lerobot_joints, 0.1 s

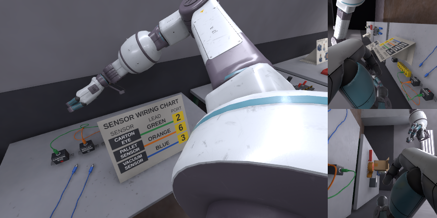R joints -35 124 23 96 28 42 0, 753 -310 254, 74 38 -55, -35 92 17, 15, tips 24 34 133, 26 83 136, 8 54 93. L joints 100 59 -73 100 -38 69 55, 666 148 371, 42 -64 -64, 80 59 -7, 15, tips 24 -33 133, 26 -83 135, 9 -54 93. Torso joints 515. Base. Head -61 39. Camera 132 -74 649, 38 -68 -63, -87 -48 0
{"right_j1.pos": -35.1, "right_j2.pos": 123.6, "right_j3.pos": 23.1, "right_j4.pos": 95.6, "right_j5.pos": 28.1, "right_j6.pos": 42.2, "right_j7.pos": 0.0, "right_grip.pos": 12, "right_thumb_x.pos": 24.1, "right_thumb_y.pos": 33.6, "right_thumb_z.pos": 133.2, "right_index_x.pos": 25.8, "right_index_y.pos": 83.0, "right_index_z.pos": 135.8, "right_middle_x.pos": 8.3, "right_middle_y.pos": 54.4, "right_middle_z.pos": 92.8, "left_j1.pos": 99.7, "left_j2.pos": 58.8, "left_j3.pos": -73.4, "left_j4.pos": 100.1, "left_j5.pos": -38.5, "left_j6.pos": 68.8, "left_j7.pos": 55.1, "left_grip.pos": 13, "left_thumb_x.pos": 24.0, "left_thumb_y.pos": -33.4, "left_thumb_z.pos": 133.0, "left_index_x.pos": 25.6, "left_index_y.pos": -83.2, "left_index_z.pos": 135.1, "left_middle_x.pos": 8.7, "left_middle_y.pos": -54.4, "left_middle_z.pos": 92.6, "t1.pos": 515.4, "forward.pos": 0.0, "left.pos": 0.0, "turn_left.pos": 0.0, "pan.pos": -61.0, "tilt.pos": 39.2}

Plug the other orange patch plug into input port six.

{"right_j1.pos": -35.2, "right_j2.pos": 123.6, "right_j3.pos": 23.1, "right_j4.pos": 95.4, "right_j5.pos": 28.1, "right_j6.pos": 42.3, "right_j7.pos": 0.0, "right_grip.pos": 13, "right_thumb_x.pos": 24.1, "right_thumb_y.pos": 33.4, "right_thumb_z.pos": 133.3, "right_index_x.pos": 25.9, "right_index_y.pos": 83.0, "right_index_z.pos": 135.7, "right_middle_x.pos": 8.2, "right_middle_y.pos": 54.5, "right_middle_z.pos": 92.8, "left_j1.pos": 99.8, "left_j2.pos": 58.7, "left_j3.pos": -73.5, "left_j4.pos": 100.1, "left_j5.pos": -38.6, "left_j6.pos": 68.7, "left_j7.pos": 55.2, "left_grip.pos": 13, "left_thumb_x.pos": 24.2, "left_thumb_y.pos": -32.7, "left_thumb_z.pos": 133.1, "left_index_x.pos": 25.6, "left_index_y.pos": -82.7, "left_index_z.pos": 135.3, "left_middle_x.pos": 8.7, "left_middle_y.pos": -54.5, "left_middle_z.pos": 92.6, "t1.pos": 515.4, "forward.pos": 11.2, "left.pos": 4.3, "turn_left.pos": -6.1, "pan.pos": -61.0, "tilt.pos": 39.2}
